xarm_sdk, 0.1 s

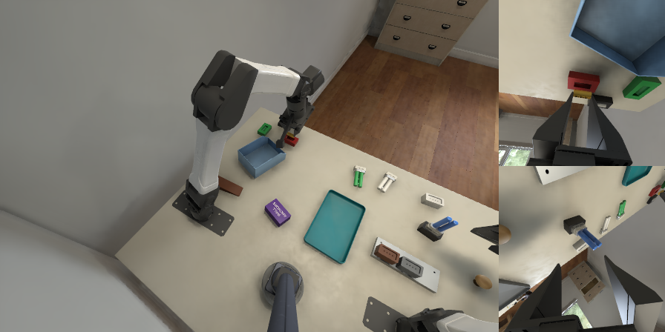R 310 -368 119, 61 45 -65, -7 85 52, 75. L 460 188 52, 41 -2 -91, 9 100 1, 29. Camera -98 37 635, 49 29 -82, 51 -86 0
right.set_servo_cartesian([310.1, -368.1, 119.3, 141.6, 33.7, 160.9])
right.set_gripper_position(850)
left.set_servo_cartesian([459.9, 187.6, 52.4, 179.1, 24.4, 174.7])
left.set_gripper_position(329)

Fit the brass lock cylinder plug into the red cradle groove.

left.set_servo_cartesian([460.5, 187.8, 43.3, 179.1, 23.9, 175.9])
left.set_gripper_position(311)
